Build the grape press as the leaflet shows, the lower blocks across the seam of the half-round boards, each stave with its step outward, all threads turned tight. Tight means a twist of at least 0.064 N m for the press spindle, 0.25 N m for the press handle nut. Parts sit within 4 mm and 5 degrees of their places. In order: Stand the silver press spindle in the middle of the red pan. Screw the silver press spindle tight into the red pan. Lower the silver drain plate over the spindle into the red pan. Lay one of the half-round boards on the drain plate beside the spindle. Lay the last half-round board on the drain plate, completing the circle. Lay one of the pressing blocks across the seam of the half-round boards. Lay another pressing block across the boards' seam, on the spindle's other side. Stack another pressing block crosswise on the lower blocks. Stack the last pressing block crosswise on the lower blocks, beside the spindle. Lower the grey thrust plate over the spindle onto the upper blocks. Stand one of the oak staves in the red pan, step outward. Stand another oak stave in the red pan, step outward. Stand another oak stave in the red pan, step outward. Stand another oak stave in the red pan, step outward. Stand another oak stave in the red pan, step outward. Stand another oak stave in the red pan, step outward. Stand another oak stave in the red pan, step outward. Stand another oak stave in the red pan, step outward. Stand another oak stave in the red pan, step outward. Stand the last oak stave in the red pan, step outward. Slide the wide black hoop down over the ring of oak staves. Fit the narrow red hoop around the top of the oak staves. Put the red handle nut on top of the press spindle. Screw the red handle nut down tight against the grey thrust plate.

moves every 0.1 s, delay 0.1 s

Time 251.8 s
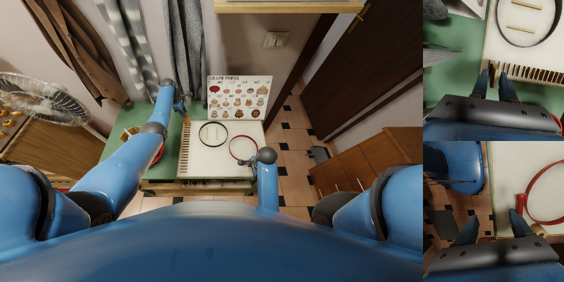C561 R561692305500600500488500599066e559653228 L462683400521598500500500400026e451616320 E500561

hold
L500500500500500500473
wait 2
L500499500
hold
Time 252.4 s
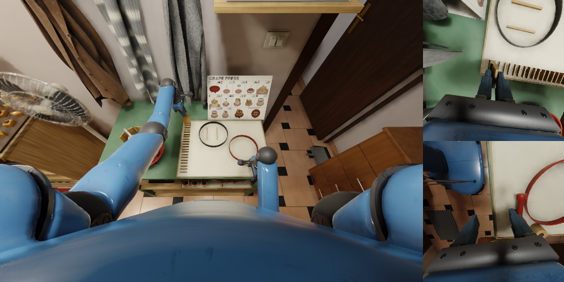C561 R561692305500600500488500599066e559653228 L462683400521598500501500400008e451616320 E500561

hold
hold
hold
L499488499
L494478498500498501500
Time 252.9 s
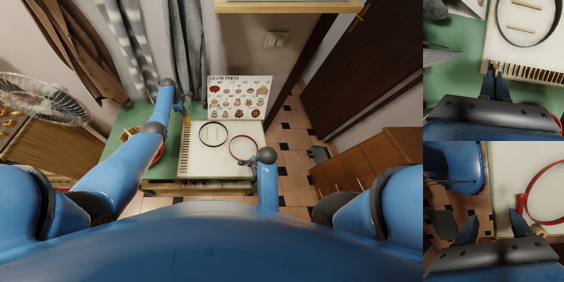C561 R561692305500600500488500599066e559653228 L462682400521598500500500400007e451616320 E500561

L475480492499492503500
L456485485499485505500
L444487482500482506500
L439489482501481507500
